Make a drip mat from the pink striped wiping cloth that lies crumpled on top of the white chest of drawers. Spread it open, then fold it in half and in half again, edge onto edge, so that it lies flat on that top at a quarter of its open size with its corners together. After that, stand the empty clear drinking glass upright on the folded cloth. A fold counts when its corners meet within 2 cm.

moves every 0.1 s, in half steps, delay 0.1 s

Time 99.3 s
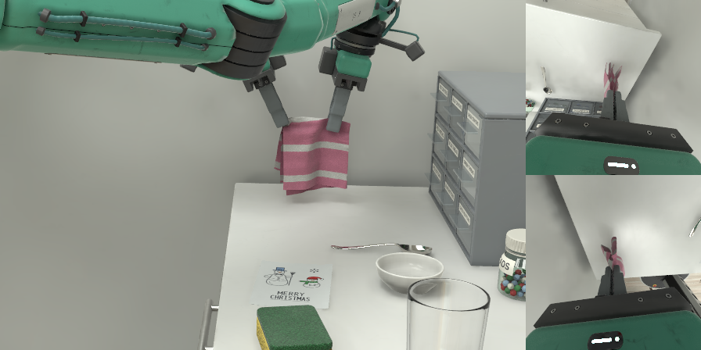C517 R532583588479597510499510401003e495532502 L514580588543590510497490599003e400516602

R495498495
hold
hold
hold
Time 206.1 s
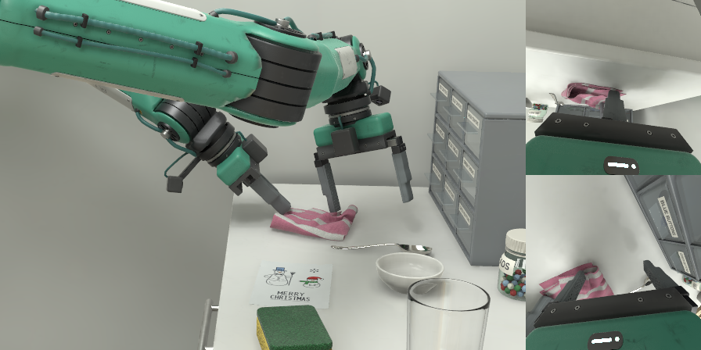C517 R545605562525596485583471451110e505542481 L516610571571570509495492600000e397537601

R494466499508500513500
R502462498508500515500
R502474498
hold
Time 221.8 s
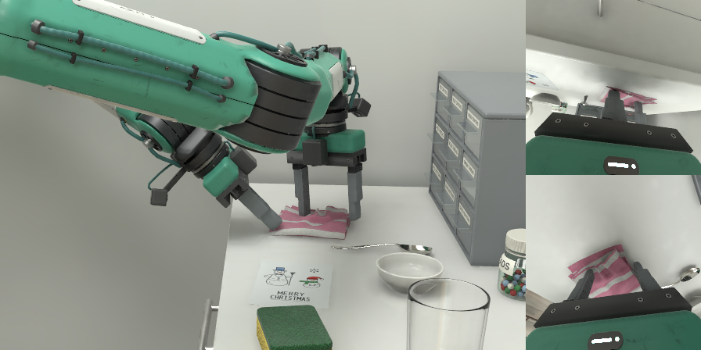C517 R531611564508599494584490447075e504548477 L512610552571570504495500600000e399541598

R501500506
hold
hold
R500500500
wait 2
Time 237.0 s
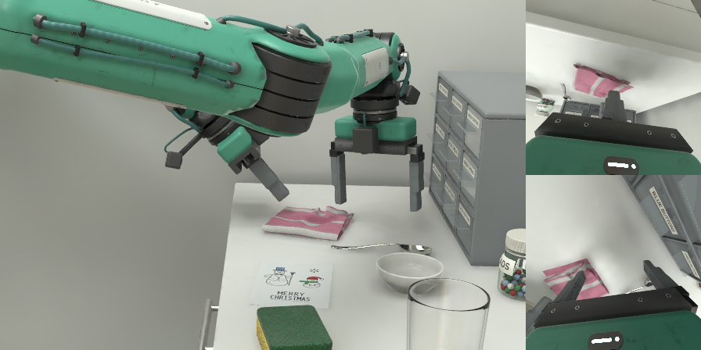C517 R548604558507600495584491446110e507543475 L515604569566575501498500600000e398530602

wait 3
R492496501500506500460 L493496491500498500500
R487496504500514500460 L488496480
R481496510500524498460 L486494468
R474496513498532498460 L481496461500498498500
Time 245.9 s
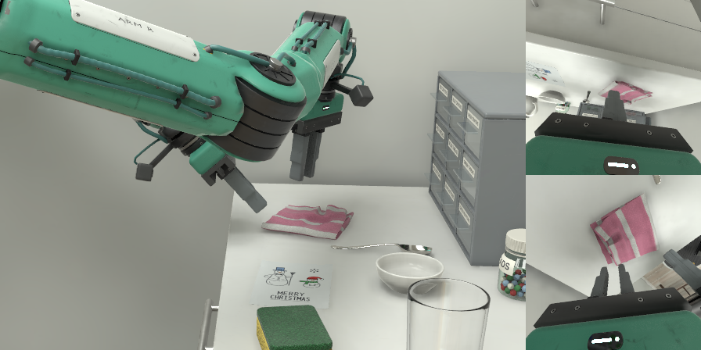C517 R521597575488599507441499420020e500552483 L506603553567574502496500600000e398532602

R518468456524502517500 L519494525500504500500
R520472454522500521500 L526494532
R520474452521500523500 L530494538500504500500
R520478452520500521500e511508445 L529496540
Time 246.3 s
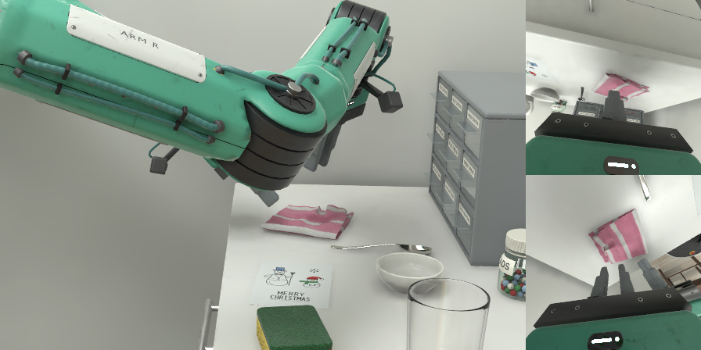C517 R525590565475594525440505420020e505555468 L511603558567575501499500600000e399530602

R515484462516500516500 L533496544500502498500
R510490471512500514500 L534498549
R507492479509500509500 L536498553
R506496483507500507500 L536500551498500498500
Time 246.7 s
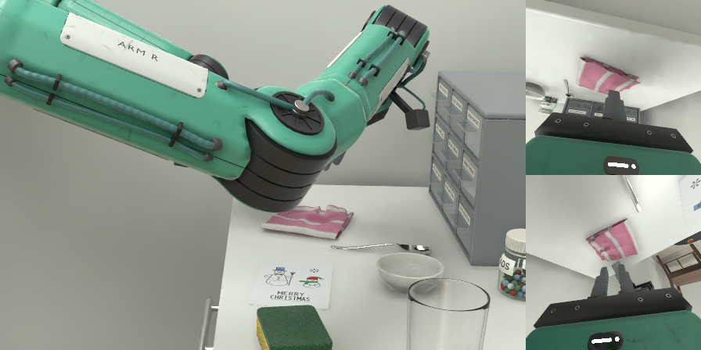C517 R529588557465587535439507421020e507557457 L519603568567574500500500600000e400529600

R504498482507500507500 L536500553
R504498482507500507500 L534500549500500498500
R503496488505500505500 L526500537
R501498492503500504500 L515500526
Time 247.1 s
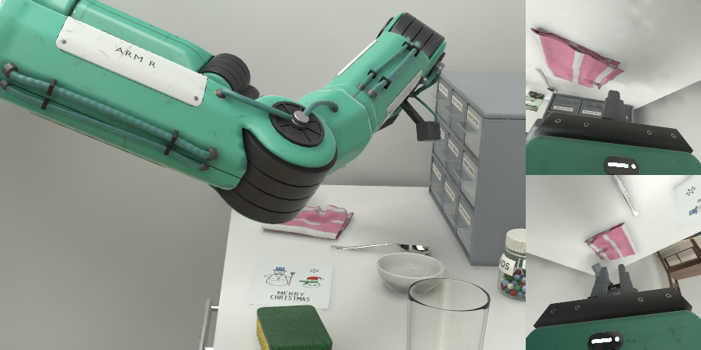C517 R531587553461583540439509421020e506558452 L527603579568574499501501600000e403532597

L504498513500500498500
hold
hold
hold
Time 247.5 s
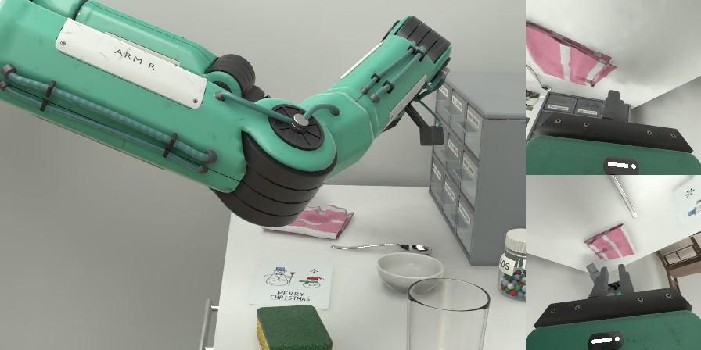C517 R531587553459582541439508422020e506559452 L529603582568573499501500600000e404533595

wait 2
R500502504495496493480 L493496495
R501508510492494487500 L487496490500500502500
R500512518486490480500 L479498487
R503518523481486475500 L476498483502500502500
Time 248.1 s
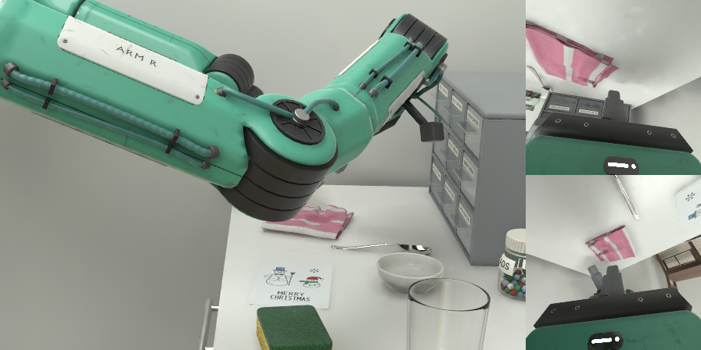C517 R532589554462585537441509420000e507558454 L528603581568574499501501600000e403533596

R505518527479484473500 L474498481501500504500
R505518525479484473500 L474500481
R505522525479484473500 L474502481500500504500
R503526527479484473500 L476504483
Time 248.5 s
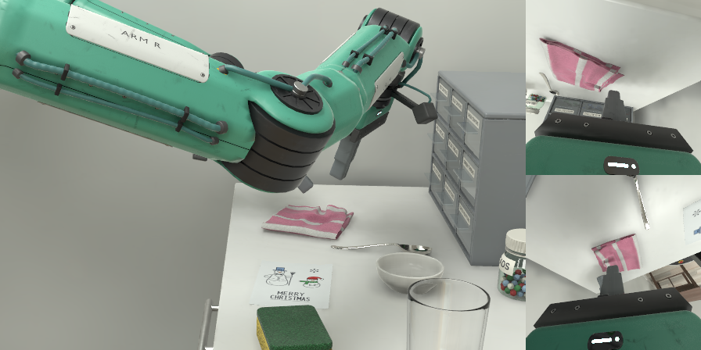C517 R533593559476595520452506413000e506553464 L524604577566575500500500600000e402530598

R502528529481482473500 L479508487500500502500
R503528527481482475500 L481510490500500502500
R501526520486486480500 L485514490
R498522514492492487500 L489518493
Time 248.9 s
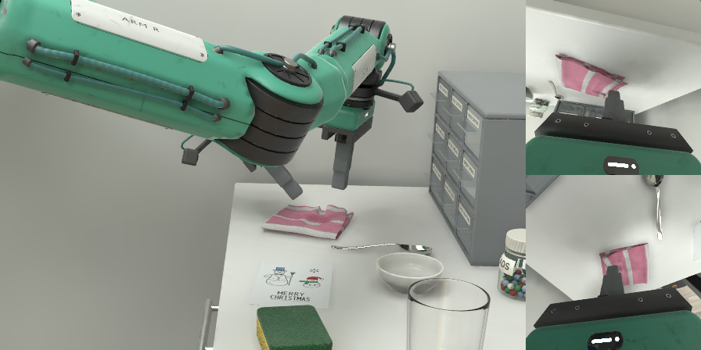C517 R534600565493600504464501407000e504550476 L520605574564577500501500600000e401530600

R499518506497496492500 L493520495
R498514504 L496518498
R498510500500500498500 L498512500
R496504500 L498506500
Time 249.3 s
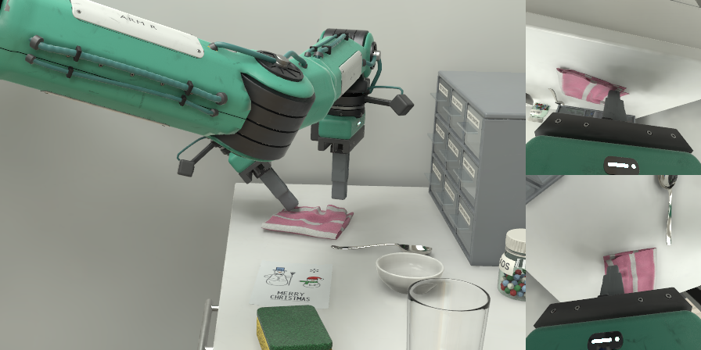C517 R534605568499600500468500405000e502551480 L519610573564577499501500600000e401533599

L496506501
hold
hold
hold
R498502500
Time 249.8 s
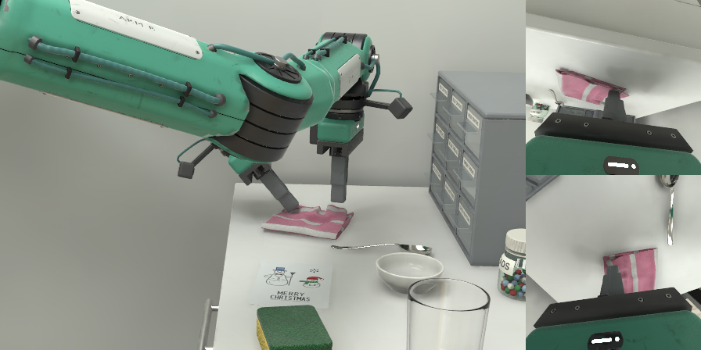C517 R534605568500600500468500405000e502551480 L519610573565576499501500600000e401533599

R500510500
R500516500
R500518500
R500518500
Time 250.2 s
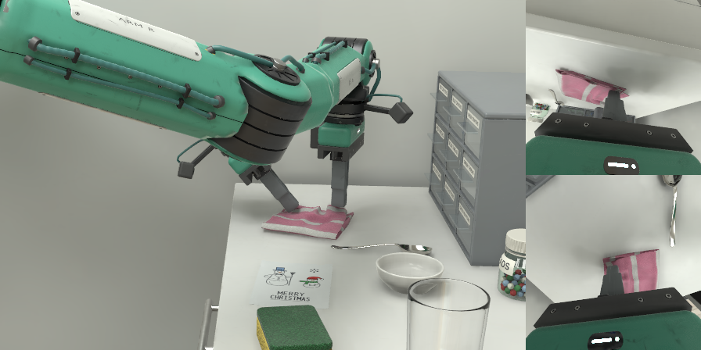C517 R534608568500600500468500405000e502552480 L519610573565576499501500600000e401533599

R502516500
R504512499
R506508497
R508502497
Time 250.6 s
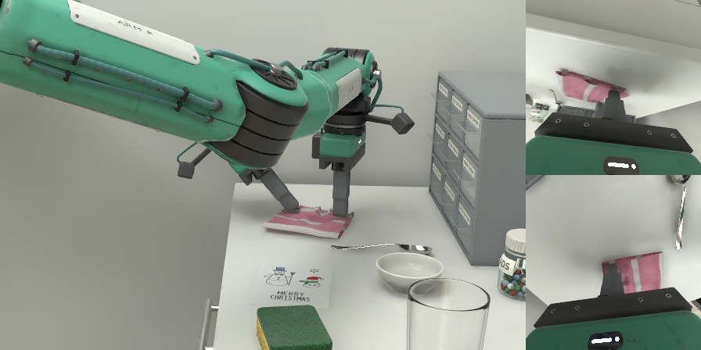C517 R535611568499600500468500405000e501553481 L519610573565576499501500600000e401533599

R511500495
R511500495
R511500495
R508500497
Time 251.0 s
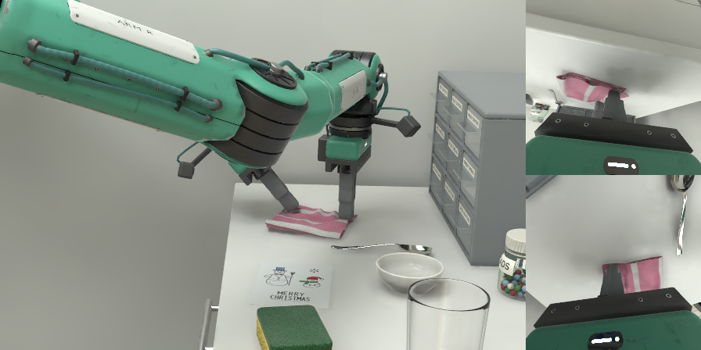C517 R538612567499600500468500405000e501553481 L519610573565576499501500600000e401533599

R504500499
R500500498
hold
hold
hold
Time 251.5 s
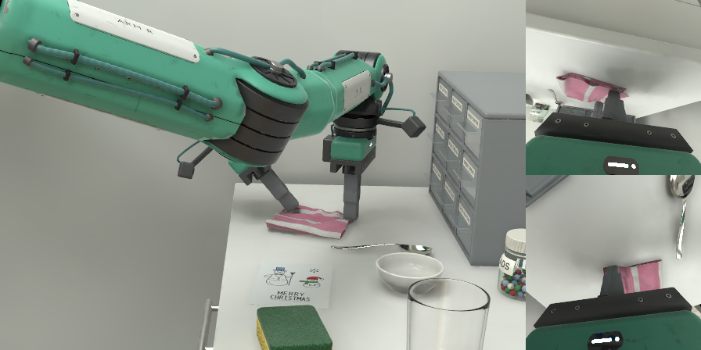C517 R539612566499600500468500405000e501553481 L519610573565576499501500600000e401533599

R500502498
R502504498
R502504498
hold
R502496498
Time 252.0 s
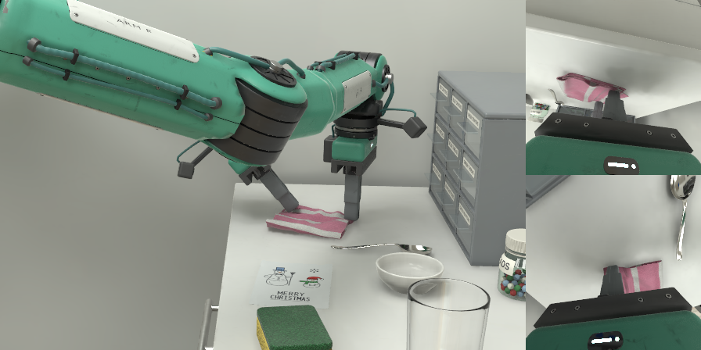C517 R539612566499600500468500405000e501553481 L519610573565576499501500600000e401533599

R500488498
R498476498
R492464499e506482499
R488458500
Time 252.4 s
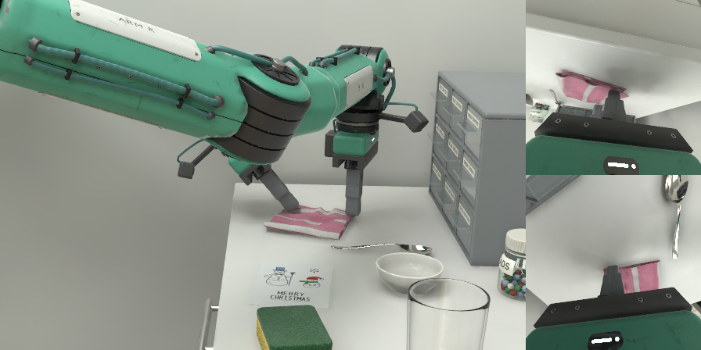C517 R540609566500600500468500405000e502552481 L519610573565576499501500600000e400533599

R486458500
R488474500
hold
hold
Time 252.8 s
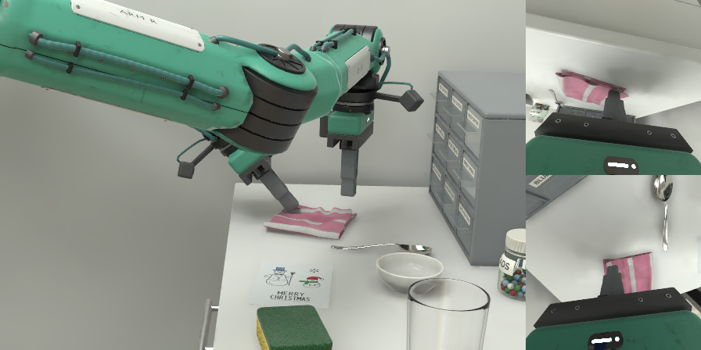C517 R537602566500600500468500405000e503549479 L519610573565576499501500600000e401533599

R498498500
R498498500500500500525
R496494501500508500500 L496500500
R496490501500516500500 L494492499
R494486503500524498500 L492480497
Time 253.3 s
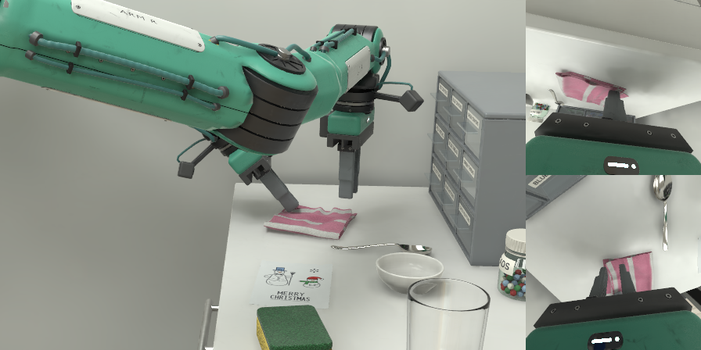C517 R537602566499600500466500406025e503549479 L519610573565576499501500600000e401533599

R492484503500532498500 L491470495
R490484503500536500500 L489470493
R490486503500538500500 L487476488
R490490503500538500500 L486484484
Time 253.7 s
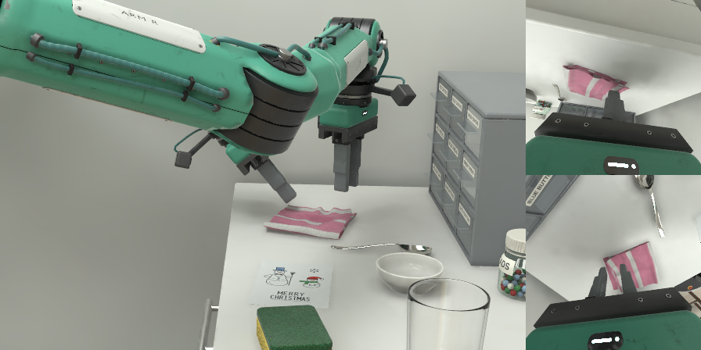C517 R537600567500600500446500416025e503549480 L517605572564577500500500600000e400529601

R490494503500536498500 L486492480500498500500
R492496503500536498500 L485496478500498498500
R492494503500536500500 L485496476
R491494505500536500500 L483496478
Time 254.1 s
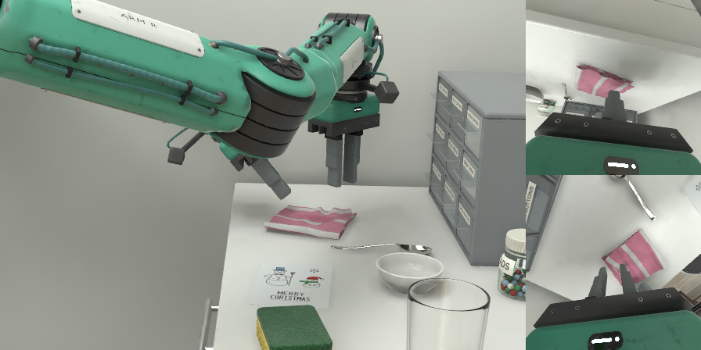C517 R535598567500600500425500434025e503550480 L515603568565576500500500600000e399528602

R491496505500536500500 L483496478
R492496503500538498500 L485496478500498498500
R492496503500538498500e497498510 L485496478
R490496503500536500500 L485498478
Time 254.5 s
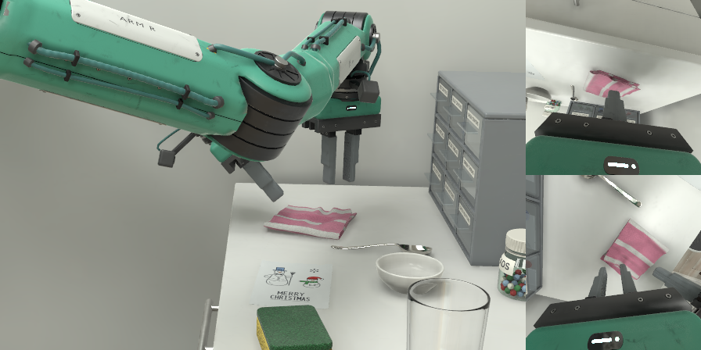C517 R534598568500600500409500458025e502551481 L512603563565576501499500600000e398528602

R492496503500536500500 L487498478
R492496503500536500500 L487500478500498500500
R492498503500536500500 L486500480
R492498503500536498500 L486498480500498500500
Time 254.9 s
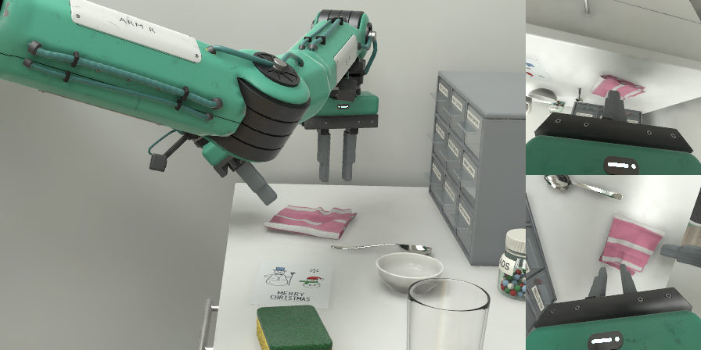C517 R533597569500600500401500484025e501551482 L509603559565576501498500600000e398529602

R492498503500536498500 L486498480500498500500
R490498503500536500500 L489498478
R492498503500536500500 L489498478500498500500
R494498503500536498500 L488498480
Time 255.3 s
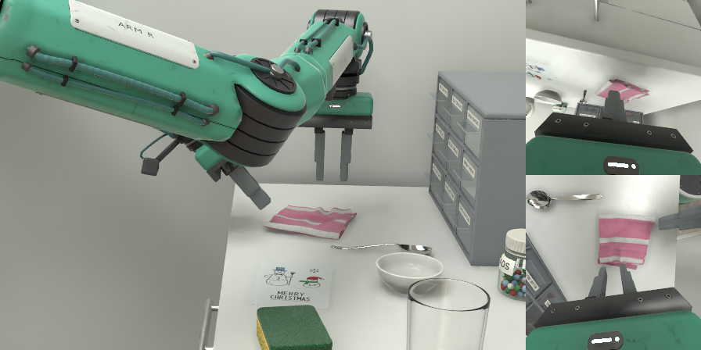C517 R531598570500600500401500511025e500553483 L507603554565576502497500600000e399529602

R492498503500538498500 L488500482500498500500
R490500503500536500500 L492500487
R492500503500536500500 L495498491
R492500503500536500500 L497498496
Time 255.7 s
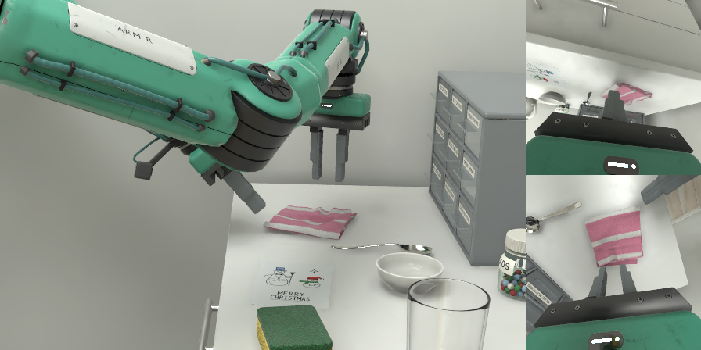C517 R530598571500600500408500538025e499555484 L506603551565576503495500600000e399530601

R492500503500534500500 L497498496
R494500501500522498500
hold
R498498498500500500500
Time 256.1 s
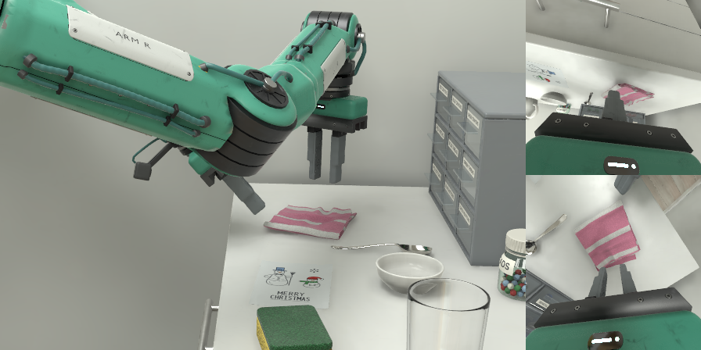C517 R529598571500600500419500559025e498556484 L505603550565576503495500600000e399530601

hold
R498496500500502500500
R496498501500516500500 L496498500
R494500503500528498500e497498508 L496498498
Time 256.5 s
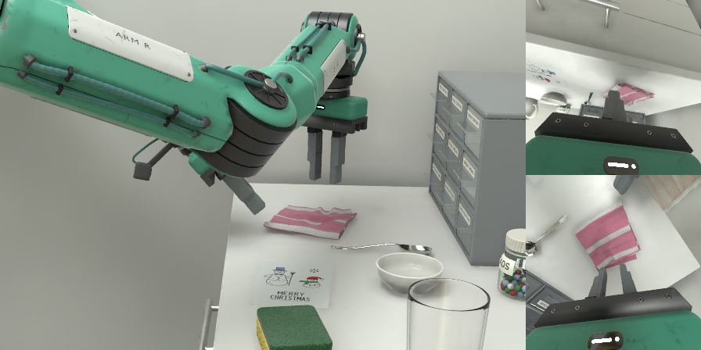C517 R529598571500600500420500559025e498556484 L505603550565576503495500600000e399530601

R492502503500534498500 L497498496
R492500501500536500500
R492500501500538500500 L496498498
R492502503500538498500 L496498498
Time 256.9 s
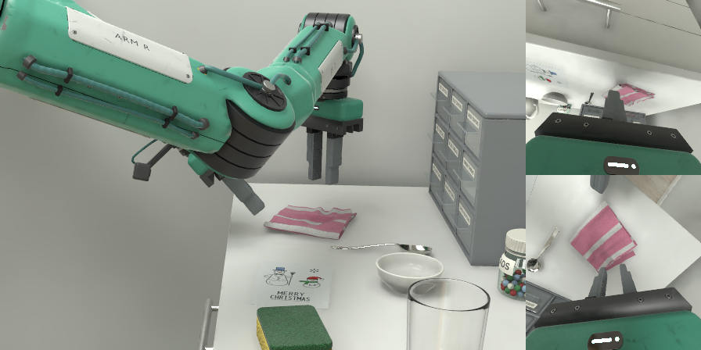C517 R528599572500600500436500577025e497557485 L505603549565576503495500600000e400530601

R492502503500536498500 L496498498
R492502503500536500500 L496498498
R492502503500536500500 L496498498
R492502501498536500500
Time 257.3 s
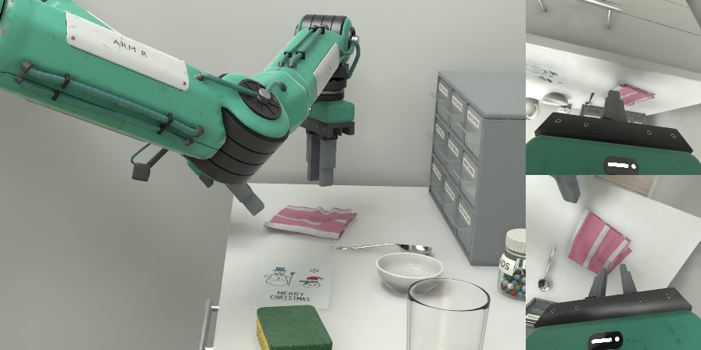C517 R527600572500600499460500592025e496559486 L505603549565576503495500600000e400530601

R492502501498536500500
R492504503498536500500
R492504503496536498500
R492502501496536498500
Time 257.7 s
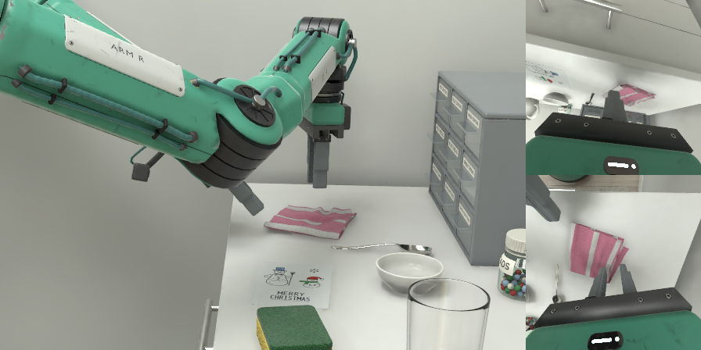C517 R526601573499600498486502599025e494561488 L505603549565576503495500600000e400530601

R492502501498538500500
R492504501498536500500
R494504501496536500500
R494504501496536500500e494494515
